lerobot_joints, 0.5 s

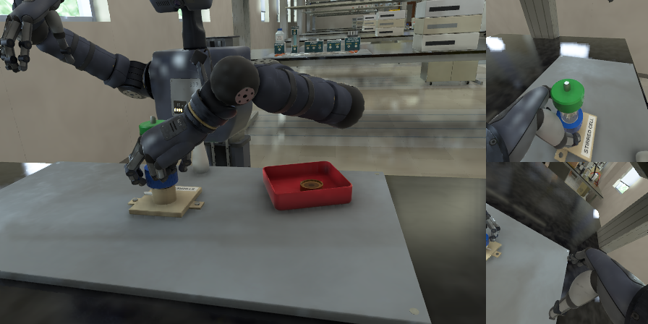R joints 126 27 -83 92 -91 96 -115, 518 -71 261, 0 0 -100, 100 0 0, 96, tips 15 -12 123, 21 106 124, 4 106 125, -13 107 122, -28 104 102. L joints 82 52 -65 81 117 -76 -2, 562 206 69, -35 -39 -85, -75 66 1, 62, tips 15 -8 124, 24 -85 125, 6 -85 125, -9 -39 61, -21 -39 56. Torso joints 661. Camera 1058 588 301, -86 -38 -35, -39 92 -6
{"right_j1.pos": 125.8, "right_j2.pos": 26.9, "right_j3.pos": -83.0, "right_j4.pos": 91.6, "right_j5.pos": -90.8, "right_j6.pos": 96.5, "right_j7.pos": -115.4, "right_grip.pos": 100, "right_thumb_x.pos": 14.9, "right_thumb_y.pos": -12.0, "right_thumb_z.pos": 123.1, "right_index_x.pos": 21.1, "right_index_y.pos": 105.6, "right_index_z.pos": 124.2, "right_middle_x.pos": 3.9, "right_middle_y.pos": 106.3, "right_middle_z.pos": 125.3, "right_ring_x.pos": -12.6, "right_ring_y.pos": 106.7, "right_ring_z.pos": 121.6, "right_little_x.pos": -28.2, "right_little_y.pos": 104.3, "right_little_z.pos": 102.2, "left_j1.pos": 81.9, "left_j2.pos": 52.1, "left_j3.pos": -64.6, "left_j4.pos": 81.1, "left_j5.pos": 116.6, "left_j6.pos": -76.2, "left_j7.pos": -2.3, "left_grip.pos": 65, "left_thumb_x.pos": 15.3, "left_thumb_y.pos": -8.1, "left_thumb_z.pos": 124.5, "left_index_x.pos": 23.8, "left_index_y.pos": -85.4, "left_index_z.pos": 125.4, "left_middle_x.pos": 5.8, "left_middle_y.pos": -84.9, "left_middle_z.pos": 125.2, "left_ring_x.pos": -9.3, "left_ring_y.pos": -39.2, "left_ring_z.pos": 61.3, "left_little_x.pos": -21.1, "left_little_y.pos": -38.6, "left_little_z.pos": 55.6, "t1.pos": 661.1}

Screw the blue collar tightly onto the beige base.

{"right_j1.pos": 125.9, "right_j2.pos": 26.7, "right_j3.pos": -82.9, "right_j4.pos": 91.1, "right_j5.pos": -90.7, "right_j6.pos": 96.6, "right_j7.pos": -115.7, "right_grip.pos": 100, "right_thumb_x.pos": 14.9, "right_thumb_y.pos": -12.0, "right_thumb_z.pos": 123.1, "right_index_x.pos": 21.1, "right_index_y.pos": 105.6, "right_index_z.pos": 124.2, "right_middle_x.pos": 3.9, "right_middle_y.pos": 106.3, "right_middle_z.pos": 125.3, "right_ring_x.pos": -12.6, "right_ring_y.pos": 106.7, "right_ring_z.pos": 121.6, "right_little_x.pos": -28.2, "right_little_y.pos": 104.3, "right_little_z.pos": 102.2, "left_j1.pos": 86.4, "left_j2.pos": 65.1, "left_j3.pos": -72.3, "left_j4.pos": 112.2, "left_j5.pos": 78.7, "left_j6.pos": -59.5, "left_j7.pos": 66.3, "left_grip.pos": 65, "left_thumb_x.pos": 14.9, "left_thumb_y.pos": -7.8, "left_thumb_z.pos": 124.5, "left_index_x.pos": 23.7, "left_index_y.pos": -85.2, "left_index_z.pos": 125.4, "left_middle_x.pos": 5.8, "left_middle_y.pos": -84.6, "left_middle_z.pos": 125.2, "left_ring_x.pos": -9.3, "left_ring_y.pos": -39.4, "left_ring_z.pos": 64.5, "left_little_x.pos": -21.2, "left_little_y.pos": -38.4, "left_little_z.pos": 58.6, "t1.pos": 658.9}
